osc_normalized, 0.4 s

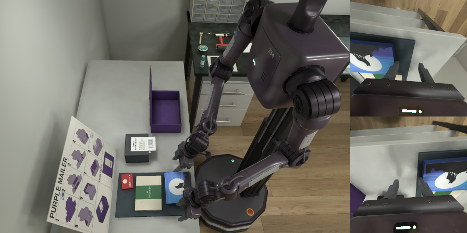R 423 83 33, 40 -5 -92, 10 99 -2, 53. L 442 300 36, 40 -2 -92, 8 100 1, 53. Base. Camera 589 653 1157, -15 -60 -79, -98 17 5

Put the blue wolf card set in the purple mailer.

[0.000, -0.003, 0.391, 0.000, 0.000, 0.000, -0.01, -0.001, -0.004, 0.389, 0.000, 0.000, 0.000, -0.01, 0.000, 0.000, 0.000]
